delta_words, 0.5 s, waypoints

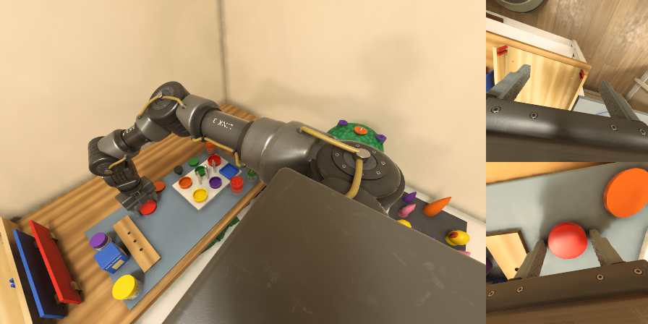R -364 635 348, 0 100 0, 58 0 81, 70. L -508 377 -300, 0 100 0, -58 0 -81, 110. Base. Head -54 48. Camera 1457, 0 74 67, 100 0 0

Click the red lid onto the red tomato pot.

R right 8 up 7 away 2 close 25 B500500500
